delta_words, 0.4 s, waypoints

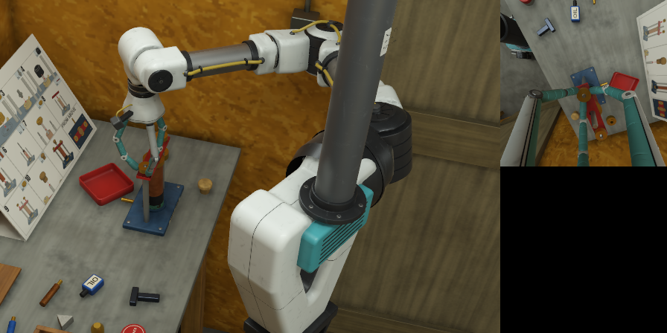R -145 1077 1206, 0 100 0, -45 0 89, 23, tips 0 -17 199, 16 10 199, -16 8 199. Base. Camera 2078, 5 66 75, 100 -8 0

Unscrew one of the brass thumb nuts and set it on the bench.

R left 1 up 1 ccw 61 close 3t500526489i467477483m535484483 B500500500
